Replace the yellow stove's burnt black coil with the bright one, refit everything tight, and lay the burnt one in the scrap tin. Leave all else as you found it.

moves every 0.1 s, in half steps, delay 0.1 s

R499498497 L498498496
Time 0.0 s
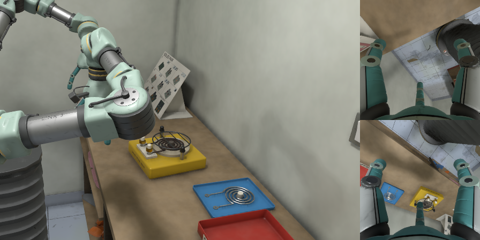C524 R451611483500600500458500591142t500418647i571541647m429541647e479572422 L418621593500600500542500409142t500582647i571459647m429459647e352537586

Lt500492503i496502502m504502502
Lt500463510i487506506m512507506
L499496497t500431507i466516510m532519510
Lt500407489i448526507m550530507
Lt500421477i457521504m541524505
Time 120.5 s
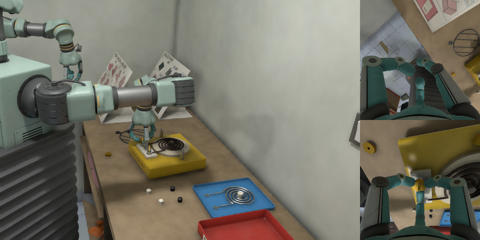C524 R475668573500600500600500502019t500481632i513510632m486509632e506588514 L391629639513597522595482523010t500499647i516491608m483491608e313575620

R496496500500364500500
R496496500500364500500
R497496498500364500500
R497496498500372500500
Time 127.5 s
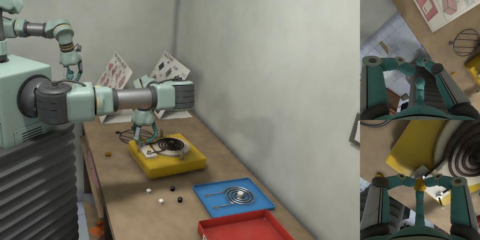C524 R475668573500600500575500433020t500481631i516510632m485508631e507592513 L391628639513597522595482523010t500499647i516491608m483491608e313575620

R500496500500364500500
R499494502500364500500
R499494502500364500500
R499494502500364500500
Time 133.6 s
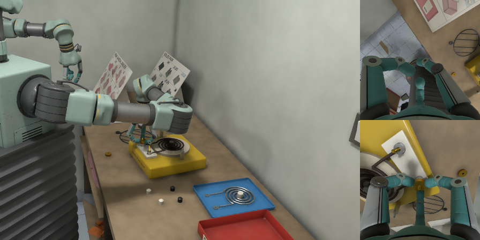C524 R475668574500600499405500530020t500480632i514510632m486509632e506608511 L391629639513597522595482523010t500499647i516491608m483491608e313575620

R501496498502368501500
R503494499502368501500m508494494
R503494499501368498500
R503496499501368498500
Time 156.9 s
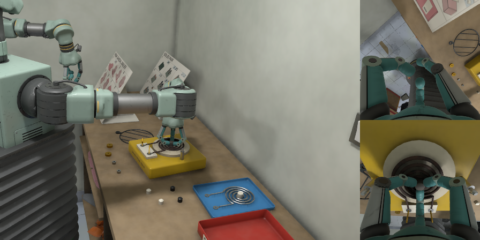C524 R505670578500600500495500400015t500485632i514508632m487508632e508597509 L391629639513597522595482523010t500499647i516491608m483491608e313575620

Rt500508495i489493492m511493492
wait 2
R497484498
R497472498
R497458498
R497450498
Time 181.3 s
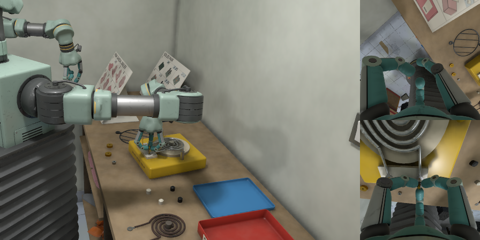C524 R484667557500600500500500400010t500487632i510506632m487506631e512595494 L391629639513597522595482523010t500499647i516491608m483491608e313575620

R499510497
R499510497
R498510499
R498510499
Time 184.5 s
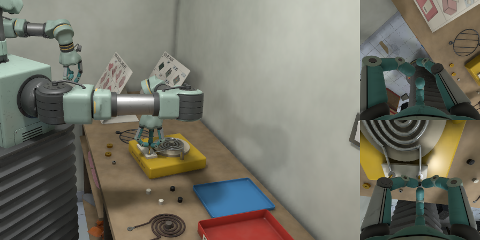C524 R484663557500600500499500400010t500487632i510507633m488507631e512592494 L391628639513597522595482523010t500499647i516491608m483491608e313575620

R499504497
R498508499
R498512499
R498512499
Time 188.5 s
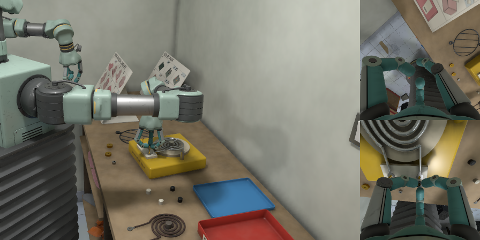C524 R484664557500600500499500400010t500487633i510506633m488507631e512593494 L391628639513597522595482523010t500499647i516491608m483491608e313575620

hold
R497502501
R497504501
R498508499
R498510499
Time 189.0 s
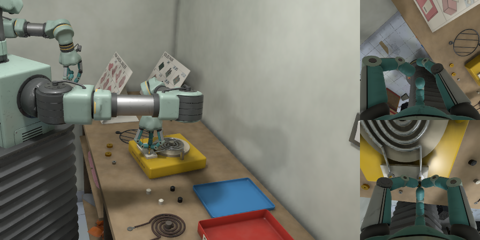C524 R483665557500600500500500400010t500487633i511506633m488507631e512594494 L391628639513597522595482523010t500499647i516491608m483491608e313575620

R498510499
R498510499
R498510499
R498510499
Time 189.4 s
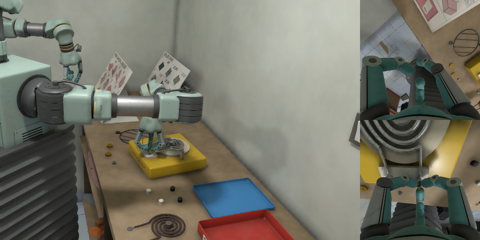C524 R483667557500600500500500400010t500487633i511506633m488507631e512595494 L391628639513597522595482523010t500499647i516491608m483491608e313575620

R498510499
R498510499m504496497
R498510499
R500510500
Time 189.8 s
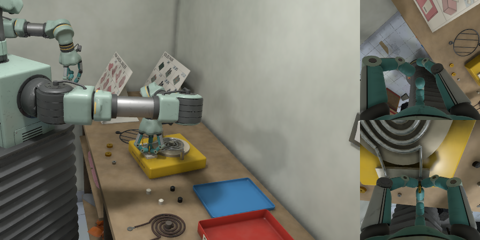C524 R483669557500600500500500400010t500487632i511506633m488507631e512596495 L391628639513597522595482523010t500499647i516491608m483491608e313575620

R500512500t500505497i495496496m505496496
R498496499t500505497i493496496m508495495
R499496497m508495495
hold
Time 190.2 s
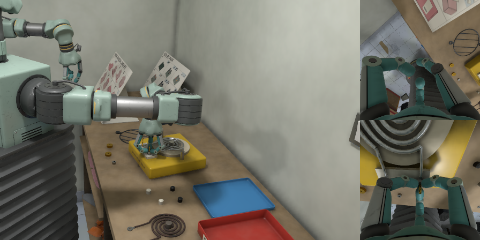C524 R483669557500600500500500400010t500487632i511506632m487506631e512596495 L391628639513597522595482523010t500499647i516491608m483491608e313575620

hold
hold
hold
Rt500504498i496498497m506497496
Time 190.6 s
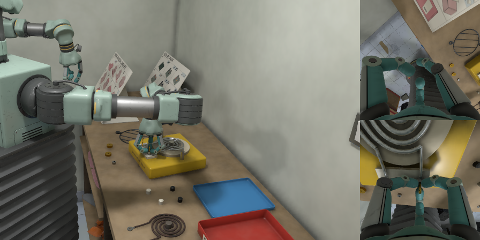C524 R483669557500600500500500400010t500487632i511506632m487506632e512596495 L391628639513597522595482523010t500499647i516491608m483491608e313575620

R498504499
R498508499
R499512497i495497497m507497495
R499516497t500504498i494496497m508496495
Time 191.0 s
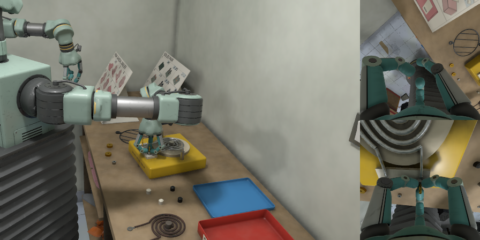C524 R483670558500600500500500400010t500488631i511506632m487507631e512597495 L391628639513597522595481523010t500499647i516491608m483491608e313575620

R499498497t500505497i493496496m509495494
hold
Ri491495495m508496496
Ri491495494m508496495
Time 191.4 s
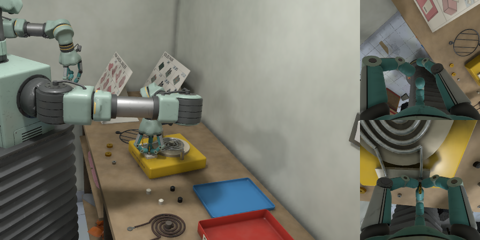C524 R483670558500600500500500400010t500488632i511506632m487507631e512596495 L391629639513597522595482523010t500499647i516491608m483491608e313575620

hold
hold
R499488497
R499476497
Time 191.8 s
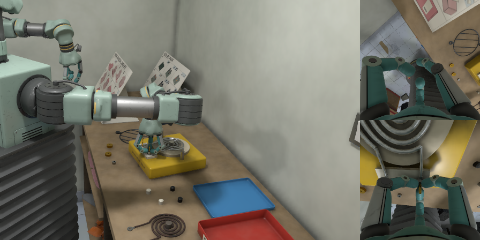C524 R483669557500600500500500400010t500488632i511506632m487507632e512596495 L391628639513597522595482523010t500499647i516491608m483491608e313575620

R498468499
R498470499
R498478499
hold
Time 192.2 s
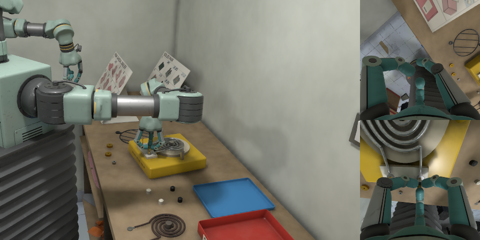C524 R484665557500600500499500400010t500488632i511506632m487507632e512594494 L391628639513597522595482523010t500499647i516491608m483491608e313575620

hold
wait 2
R499500497
R499502497
R499506497
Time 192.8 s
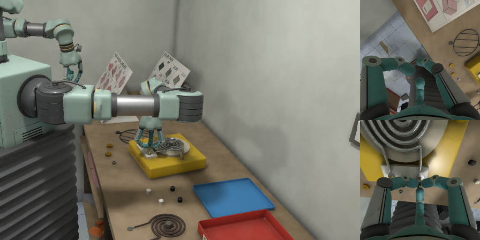C524 R484664557500600500500500400010t500488632i511506632m487507632e512594494 L391628639513597522595482523010t500499647i516491608m483491608e313575620

R498508499
R498510499
R498510499
R498508499
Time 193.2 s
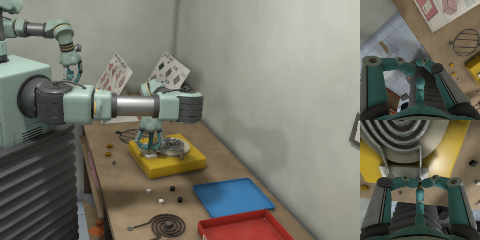C524 R484666557500600500500500400010t500488632i511506632m487507632e512595494 L391628639513597522595482523010t500499647i516491608m483491608e313575620

R498508499
R499510497
R499510497
R499510497
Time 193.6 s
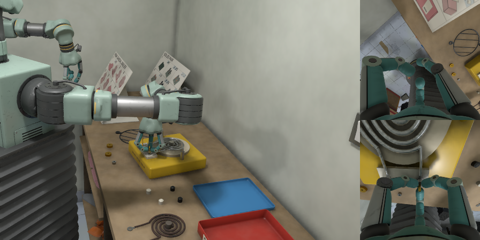C524 R484668557500600500500500400010t500488632i511506632m487507632e512596494 L391628639513597522595482523010t500499647i516491608m483491608e313575620

R498510499
R498510499
R498498499
hold
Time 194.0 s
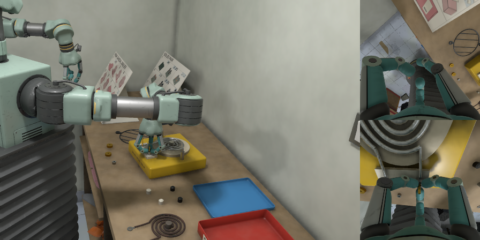C524 R484670557500600500500500400010t500488632i511506631m487507632e512597494 L391628639513597522595481523010t500499647i516491608m483491608e313575620

hold
Ri492496495m507494495
hold
hold
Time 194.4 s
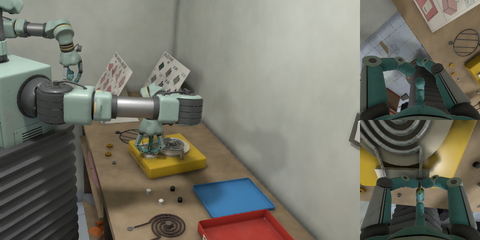C524 R484670557500600500500500400010t500487632i510506632m487507632e512597494 L391629639513597522595482523010t500499647i516491608m483491608e313575620

hold
R498502499
R498506499
R498510499
R499514497
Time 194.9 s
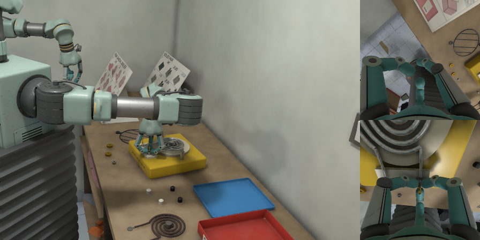C524 R484670557500600500499500400010t500487632i510506632m487507632e512597494 L391628639513597522595481523010t500499647i516491608m483491608e313575620

R498498499
hold
hold
hold
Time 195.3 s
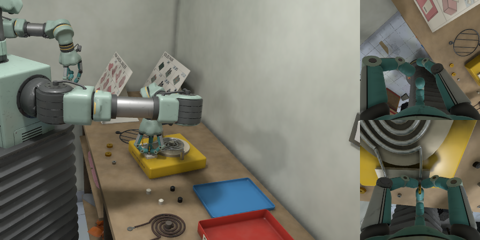C524 R484670558500600500500500400010t500487632i510506632m487507632e512597495 L391629639513597522595482523010t500499647i516491608m483491608e313575620

R499498497m508494494
hold
R499496497
R499486497
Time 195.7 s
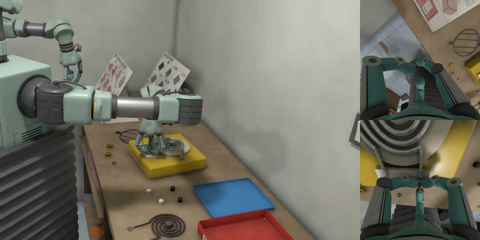C524 R484670557500600500500500400010t500487632i510506632m487507632e512597494 L391628639513597522595482523010t500499647i516491608m483491608e313575620

R498476496
R498468499t500504497i496497497m505495496
R497470498
R498478499
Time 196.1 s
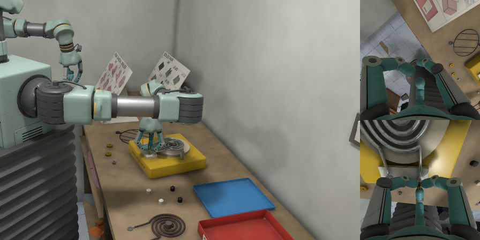C524 R484665557500600500499500400010t500487632i510506632m487506632e512594494 L391628639513597522595482523010t500499647i516491608m483491608e313575620

hold
hold
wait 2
R497500498
R498502496
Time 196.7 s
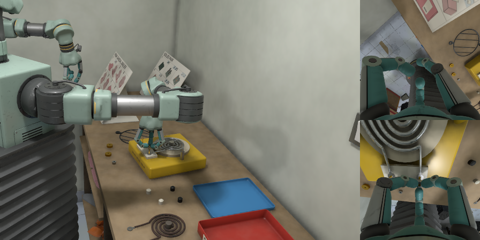C524 R484664557500600500500500400010t500487632i510505632m486506632e512594494 L391628639513597522595482523010t500499647i516491608m483491608e313575620

R499506497
R499508497
R498510499
R498510499
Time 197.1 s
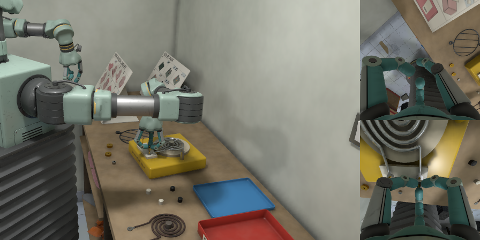C524 R484665557500600500500500400010t500487632i510505632m486506632e512594494 L391628639513597522595482523010t500499647i516491608m483491608e313575620

R498510499
R498510499
R498510499m506498496
R498510499
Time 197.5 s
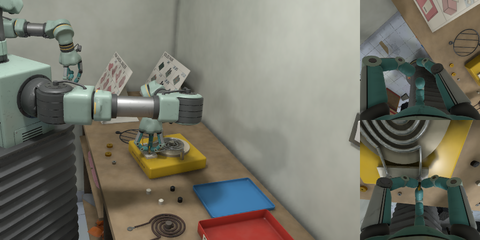C524 R484668557500600500500500400010t500487632i510505632m486506632e512596494 L391628639513597522595482523010t500499647i516491608m483491608e313575620

R499510497
R499510497
R499510497
R498498499t500505497i495496496m507496495
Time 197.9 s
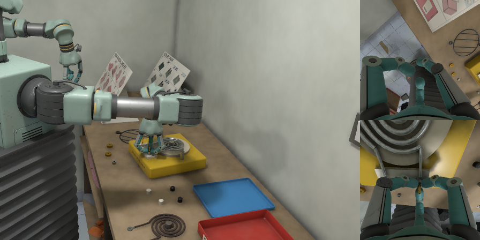C524 R484670557500600500500500400010t500487631i511505631m487507631e512597494 L391628639513597522595482523010t500499647i516491608m483491608e313575620

R499496497i494496497
Rm507495495
hold
hold
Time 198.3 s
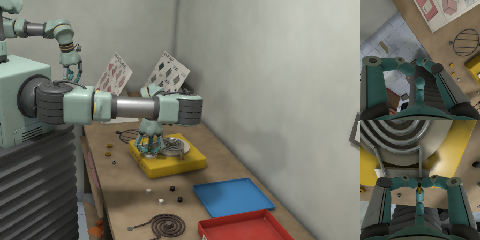C524 R484670557500600500500500400010t500487631i511505632m487507631e512597494 L391629639513597522595482523010t500499647i516491608m483491608e313575620

hold
Ri495498497m506495496
R498502499i496498497m506496496
R498506499
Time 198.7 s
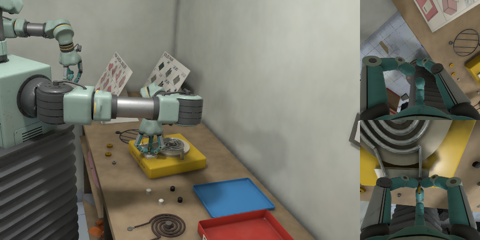C524 R484670557500600500500500400010t500487632i511505632m487507631e512597494 L391628639513597522595482523010t500499647i516491608m483491608e313575620

R498508499i495498497
R499512497i494497497m507495496
R499516497i493497496m507494495
R499498497t500506497m508494495
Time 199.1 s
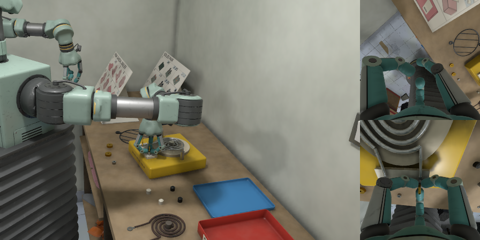C524 R484670557500600500500500400010t500488631i511505631m487507631e512597494 L391628639513597522595481523010t500499647i516491608m483491608e313575620

hold
hold
Rm508494494
hold
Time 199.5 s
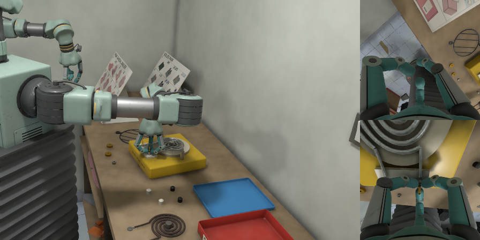C524 R484670557500600500500500400010t500488632i511506632m487507632e512597494 L391629639513597522595482523010t500499647i516491608m483491608e313575620

hold
R498488499
R498476499
R498468499t500505497i494497496m508496495
